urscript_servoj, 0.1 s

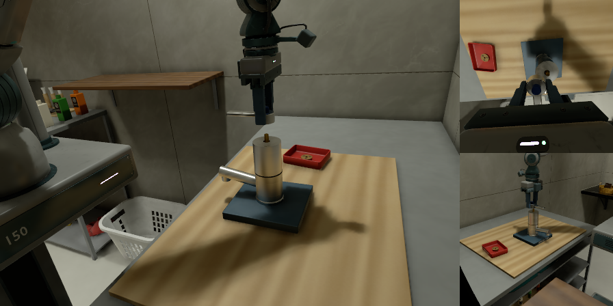R joints -35 29 2 100 -1 51 35, 474 302 212, 0 0 -100, 2 -100 0, 39. Torso joints 584. Base. Camera 681 -249 392, -43 81 -40, 90 43 -10
servoj([-0.6062, 0.5078, 0.0280, 1.7491, -0.0114, 0.8843, 0.6130])
rq_move(164)
set_torso([0.584])
set_base([0.000, 0.000, 0.0000])

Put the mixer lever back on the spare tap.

servoj([-0.5666, 0.4999, 0.0236, 1.7662, -0.0099, 0.8752, 0.5699])
rq_move(253)
set_base([0.000, 0.000, -0.0002])
